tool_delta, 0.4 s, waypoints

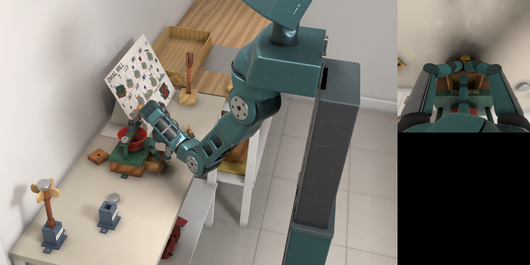R -80 1182 1482, -4 100 -1, -70 -3 -72, 12, tips 0 -13 149, 9 5 148, -18 10 152. Base. Camera 1229, 2 58 81, 100 -4 0

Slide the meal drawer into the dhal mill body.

R500500500500500500524t500486503i514508505m495503500 B500500500
